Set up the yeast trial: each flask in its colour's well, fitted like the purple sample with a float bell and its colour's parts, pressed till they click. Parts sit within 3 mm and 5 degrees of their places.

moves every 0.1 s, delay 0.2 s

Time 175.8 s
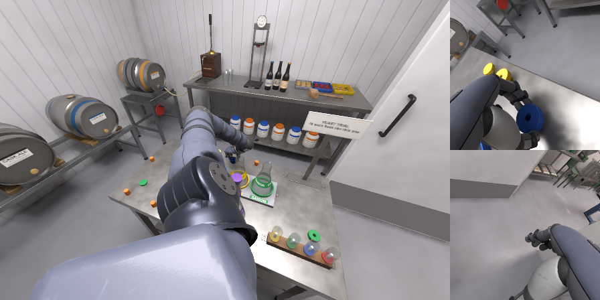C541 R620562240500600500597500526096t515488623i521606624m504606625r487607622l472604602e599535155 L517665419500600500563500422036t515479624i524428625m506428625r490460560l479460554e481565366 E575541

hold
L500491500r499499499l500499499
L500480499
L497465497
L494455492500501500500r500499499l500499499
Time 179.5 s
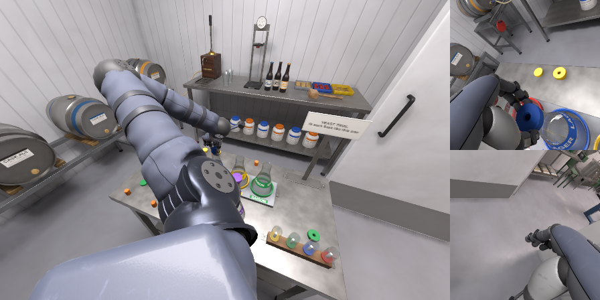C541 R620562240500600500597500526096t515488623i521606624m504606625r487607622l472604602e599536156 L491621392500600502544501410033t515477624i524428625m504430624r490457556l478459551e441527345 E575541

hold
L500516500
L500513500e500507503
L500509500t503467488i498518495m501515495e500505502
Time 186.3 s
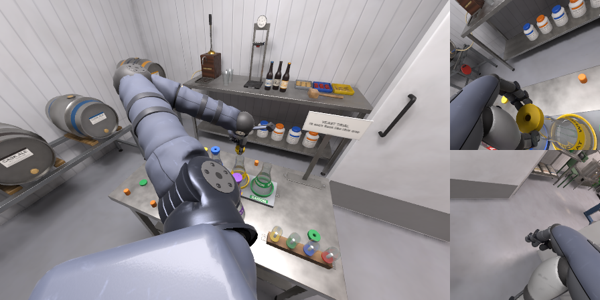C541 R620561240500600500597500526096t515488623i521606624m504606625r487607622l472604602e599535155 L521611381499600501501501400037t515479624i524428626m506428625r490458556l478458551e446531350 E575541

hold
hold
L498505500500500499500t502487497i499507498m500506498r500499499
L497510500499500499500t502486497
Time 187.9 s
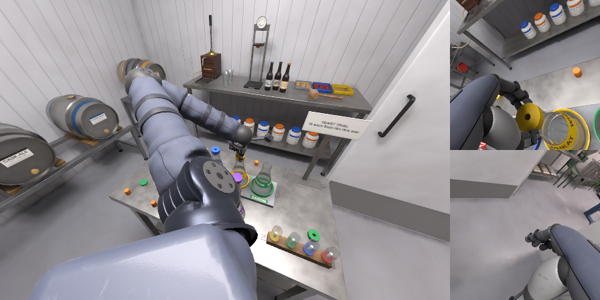C541 R620562240500600500597500526096t515488623i521606624m504606625r487607622l472604602e599535156 L521621380501600501501501400034t516477624i524428625m506429625r490458556l478458551e450533354 E575541

L499518500
hold
L499514500
L499510500t503466489i498518496m499516495
L500507500t501488498i499506499m500506499
L500504500t500501500i500499500m500499500
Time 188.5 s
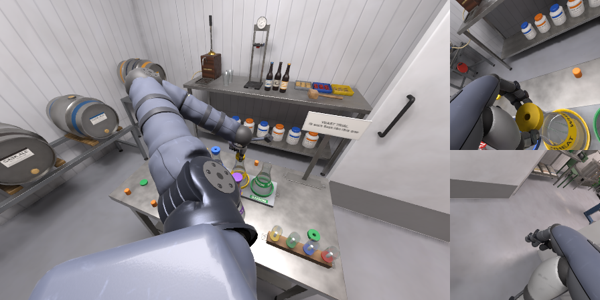C541 R620562240500600501597500526096t515488623i521606624m504606625r487607622l472604602e599536156 L521621381501600501501501400033t515478624i524429625m506429624r490458556l478458551e451533354 E575541

Lt500502500i500498500m500498500
Lt500502500i500497500m500497500
Lt500503500i500496500m500496500
Lt500509500i499492500m500491500r500500503l501502504
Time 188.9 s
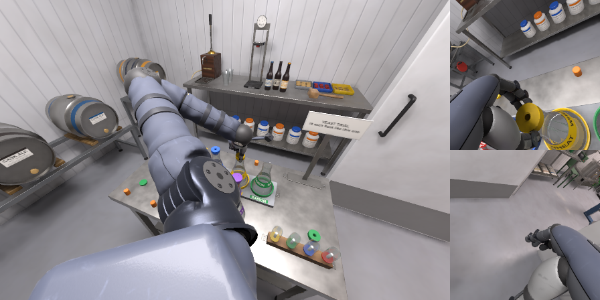C541 R620561240500600500597500526096t515488623i521606624m504606625r487607622l472604602e599535155 L521621379500600500501500400038t515480624i525427625m506427624r490458556l478458551e450533353 E575541

Lt500507500i499495500m500494501r500501504l500501503
L500499500t500503500r500502507l501502506
L500498500r500500504l500500503
L500491500501500500500r500500504l500500503
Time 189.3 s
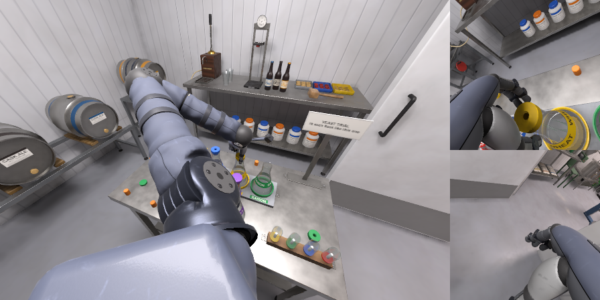C541 R620561240500600500597500526096t515488623i521606624m504606625r487607622l472604602e599535155 L521622379500600500501500400052t515487624i524420625m506420625r490458558l478460554e450533353 E575541

L500483500501501500500l500500502
L501479499501506500500l501501503
L502480499500511500500r500500502l501500501
L504483498500514500500r500501501l501500501
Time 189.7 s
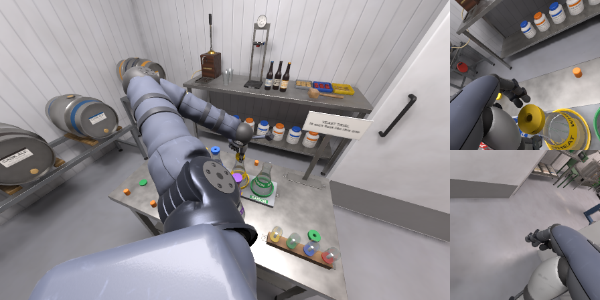C541 R620561240500600500597500526096t515488623i521606624m504606625r487607622l472604602e599535155 L521618379500600500500500400052t515487624i524420625m506419625r490459564l478460558e449532351 E575541

L507485498500516500500r500501501
L509486497500517500500
L510487497500518500500
L511489495500519500500e493496493
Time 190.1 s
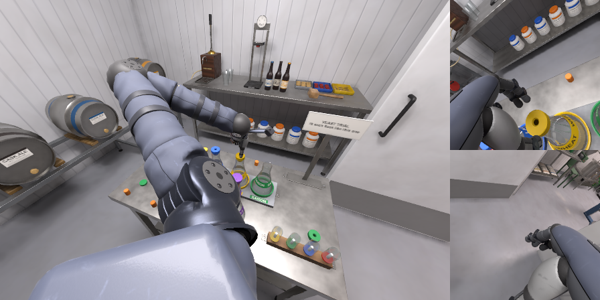C541 R620561240500600500597500526096t515488623i521606624m504606625r487607622l472604602e599535155 L523611379500600501481501402052t515487624i524420625m506419625r490460565l479461559e445528347 E575541

L511490494500519500500
L511491493500519500500
L511492492500519500500
L512492491500519500500
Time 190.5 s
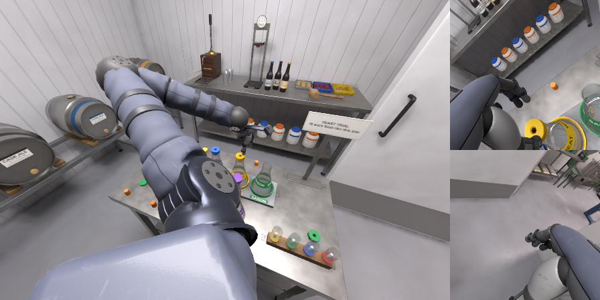C541 R620562240500600500597500526096t515488623i521606624m504606625r487607622l472604602e599535155 L527606377500600501455501411052t515487624i524420625m506419625r490460566l479461560e442526344 E575541

L512493490500519500500
L512494489499519500500
L511495488499519500500
L511496487500519500500
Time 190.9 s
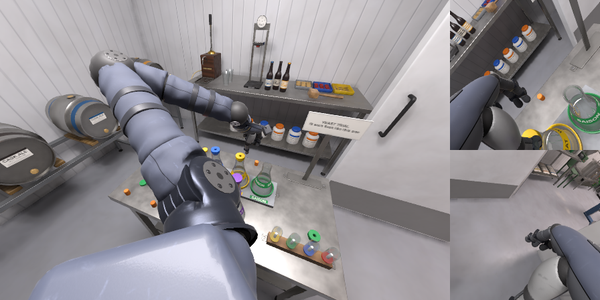C541 R620562240500600500597500526096t515488623i521606624m504606625r487607622l472604602e599535155 L532602373500600501432500427052t515487624i524420625m506419625r490460566l479461560e442523342 E575541

L511497485500519500500
L511497484500519499500
L510498483500519499500e501503502
L509499483500519500500e501507504
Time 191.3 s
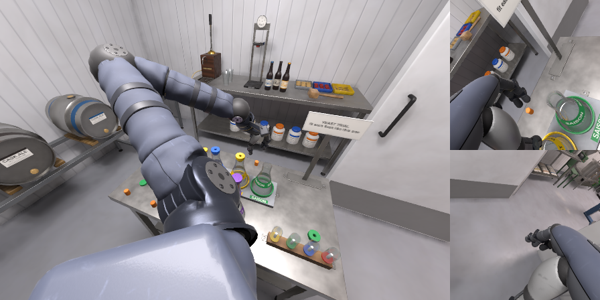C541 R620562240500600500597500526096t515488623i521606624m504606625r487607622l472604602e599535155 L537601367500600500414500449052t515487624i524420625m506419625r490460566l479461560e444520342 E575541

L509499482500519500500
L509500481500519500500
L510501480500519500500
L509502480500519500500
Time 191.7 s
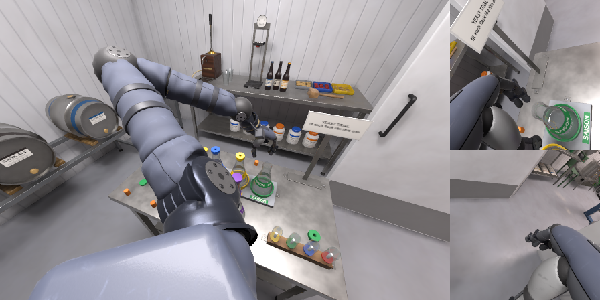C541 R620561240500600500597500526096t515488623i521606624m504606625r487607622l472604602e599535155 L541600360500600501403500474052t515487624i524420625m506419625r490460566l479461560e444522344 E575541

L508503479499519500500
L508505479499519500500
L507506478500519501500
L507507478500519501500
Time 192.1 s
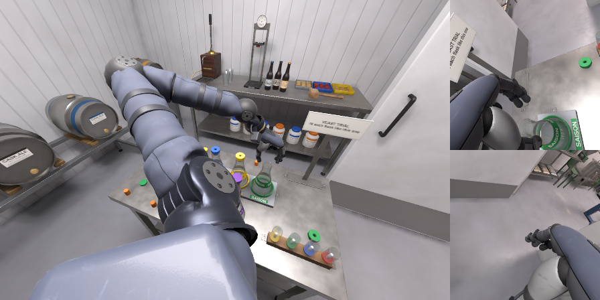C541 R620561240500600500597500526096t515488623i521606624m504606625r487607622l472604602e599535155 L545600351500600500400500502052t515487624i524420625m506419625r490460566l479461560e445527347 E575541

L507507477500519500500
L507509476500519500500
L506511476500519500500
L505513476500519500500
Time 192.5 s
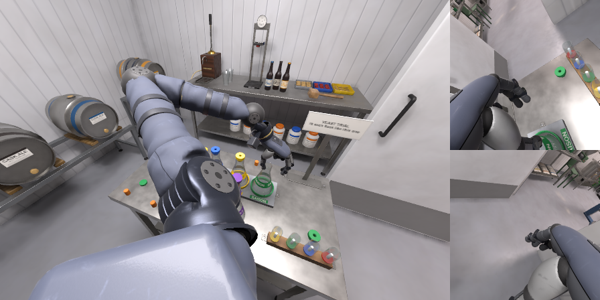C541 R620561240500600500597500526096t515488623i521606624m504606625r487607622l472604602e599535155 L548603342500600500405500530052t515487624i524420625m506419625r490460566l479461560e450533352 E575541

L504514476500519500500
L504516475499519500500
L504518474499519500500
L503520474500519500500
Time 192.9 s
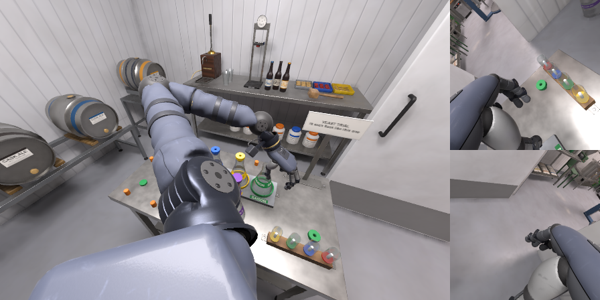C541 R620561240500600500597500526096t515488623i521606624m504606625r487607622l472604602e599535155 L550608331500600501417500556052t515487624i524420625m506419625r490460566l479461560e456539358 E575541

L502521475500519500500
L502523475500519500500
L501525475500519500500
L501526476500519500500
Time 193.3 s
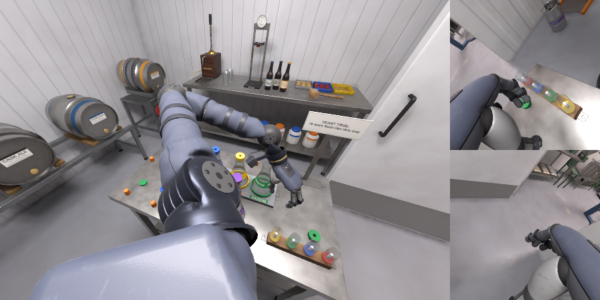C541 R620561240500600500597500526096t515488623i521606624m504606625r487607622l472604602e599535155 L551617320500600500436500577052t515487624i524420625m506419625r490460566l479461560e466547363 E575541

L501526478500518500500
L500526481500517500500
L499525484500516500500
L500520489500512500500
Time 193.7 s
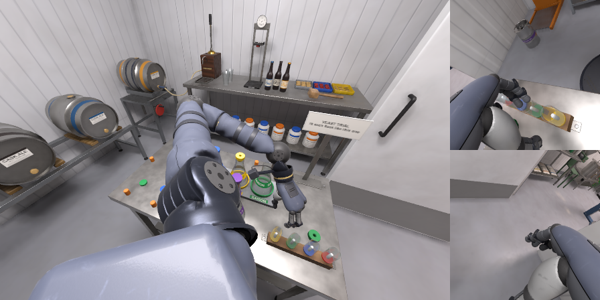C541 R620561240500600500597500526096t515488623i521606624m504606625r487607622l472604602e599535155 L552628310500600500460500592052t515487624i524420625m506419625r490460566l479461560e477557366 E575541

L500514494500507500500
L500508497500503500500
hold
hold
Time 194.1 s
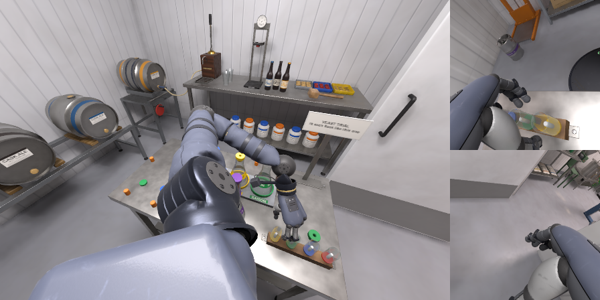C541 R620561240500600500597500526096t515488623i521606624m504606625r487607622l472604602e599535155 L552637305500600500477500597052t515487624i524420625m506419625r490460566l479461560e484565366 E575541

hold
L499509500
L498518501t500499500
L498523501t500494500i500503500m500503500l500500499
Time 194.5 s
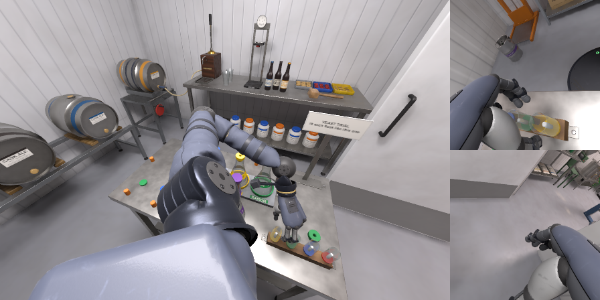C541 R620561240500600500597500526096t515488623i521606624m504606625r487607622l472604602e599535155 L552638305500600500478500597052t515487624i524420625m506419625r490460566l479461560e484566366 E575541

L499523501t500497500l500501500
L500519500t500490500i500511500m500511500l500500501
L499513499t500489500i500512500m500512500l500500501
L500507500t500489500i500512500m500512500
